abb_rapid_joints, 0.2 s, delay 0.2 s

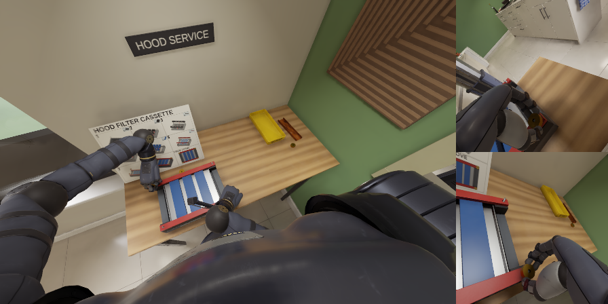R joints -16 7 -51 119 -46 -100 82, 279 -72 86, 1 0 -100, 76 -65 0, 19, tips 15 29 124, 24 65 125, 6 63 125, -10 43 56, -22 42 51. L joints 59 28 -87 67 85 -103 -153, 454 220 85, 0 1 -100, 96 -26 -1, 20, tips 15 -28 124, 24 -62 125, 6 -63 125, -10 -43 56, -22 -42 51. Torso joints 930. Base. Head -18 58. Camera 115 -22 747, 50 -16 -85, -31 -95 0
T_ROB_R: MoveAbsJ [-16.1,7.0,-51.2,118.6,-46.3,-99.9,82.1], vmax, fine, tool0;
T_ROB_R: g_MoveTo 19.4;
T_ROB_R: Set_thumb [14.6,29.4,124.1];
T_ROB_R: Set_index [24.0,64.5,125.0];
T_ROB_R: Set_middle [5.8,63.1,124.8];
T_ROB_R: Set_ring [-9.8,43.0,56.0];
T_ROB_R: Set_little [-21.9,42.0,50.5];
T_ROB_L: MoveAbsJ [59.2,27.6,-87.2,67.4,85.1,-102.7,-153.3], vmax, fine, tool0;
T_ROB_L: g_MoveTo 19.9;
T_ROB_L: Set_thumb [15.0,-27.9,124.0];
T_ROB_L: Set_index [24.0,-62.1,125.3];
T_ROB_L: Set_middle [6.3,-63.5,125.0];
T_ROB_L: Set_ring [-9.7,-42.6,55.9];
T_ROB_L: Set_little [-22.1,-42.0,51.1];
Set_torso [930.0];
Set_base [0.0,0.0,0.0];
Set_head [-18.1,58.0];

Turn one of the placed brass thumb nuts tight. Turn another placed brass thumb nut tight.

T_ROB_R: MoveAbsJ [-15.7,11.5,-52.5,121.2,-42.8,-95.6,77.1], vmax, fine, tool0;
T_ROB_R: g_MoveTo 21.3;
T_ROB_R: Set_thumb [14.7,27.7,124.2];
T_ROB_R: Set_index [24.0,66.3,125.2];
T_ROB_R: Set_middle [5.8,64.7,124.9];
T_ROB_R: Set_ring [-10.0,42.8,55.9];
T_ROB_R: Set_little [-21.5,42.1,50.4];
T_ROB_L: MoveAbsJ [57.9,28.6,-84.1,66.1,88.1,-101.5,-147.0], vmax, fine, tool0;
T_ROB_L: g_MoveTo 21.7;
T_ROB_L: Set_thumb [14.8,-26.3,124.0];
T_ROB_L: Set_index [24.0,-63.8,125.3];
T_ROB_L: Set_middle [6.3,-65.2,125.0];
T_ROB_L: Set_ring [-9.8,-42.4,55.9];
T_ROB_L: Set_little [-21.5,-41.2,50.7];
Set_head [-18.2,57.9];
